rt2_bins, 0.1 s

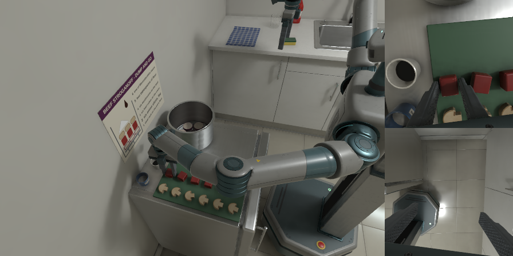R 450 -354 343, 0 0 -100, 0 -100 0, 128. L 722 451 33, 0 0 -100, -98 -22 0, 41. Base. Camera 283 869 939, 38 -57 -73, -88 -48 -9

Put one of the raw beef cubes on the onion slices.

0 128 128 128 128 128 128 0 128 128 128 128 128 128 179 128 128 128
